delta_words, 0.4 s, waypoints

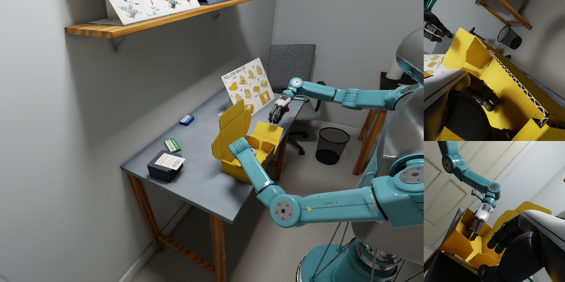R 288 608 963, -34 87 -35, -61 -49 -62, 30, tips 16 26 123, 21 70 125, 4 73 125. L 117 715 761, -18 97 17, -60 2 -80, 43, tips 15 -18 125, 21 -76 125, 4 -76 125. Base. Camera 734, -3 60 80, 100 5 0

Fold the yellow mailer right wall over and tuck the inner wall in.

R right 33 down 58 away 39 tipnear 4 ccw 7 tipleft 4 open 6t500495502i500503501m500500501 L down 13 near 1 tipright 1 open 2t501499500i501496501m500500500 B500500500
